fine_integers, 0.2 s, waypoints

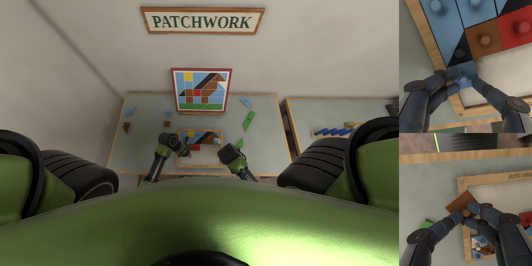R 224 -163 875, 9 17 -98, 3 98 17, 1, tips 0 -11 145, 12 11 148, -12 5 145. L 275 96 840, 7 9 -99, -45 -89 -11, 16, tips 0 18 145, 12 -16 147, -12 -14 146. Base. Head -2 69. Camera 85 -3 1674, 36 -1 -93, -4 -100 0
22370,-16349,87483,527,30429,2658,150,0,-1063,14507,1152,1119,14768,-1152,475,14522,27509,9607,84009,-29529,7047,-721,1581,0,1753,14541,1151,-1639,14713,-1152,-1436,14634,0,0,0,-366,11992

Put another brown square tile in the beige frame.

24123,-9519,87555,-4399,30191,3116,0,0,-597,14308,1151,449,14457,-1152,460,14512,27645,10216,85789,-29627,7419,-1756,1551,0,1653,14541,1152,-1539,14613,-1151,-1481,14639,12,-1,-1,-367,11989
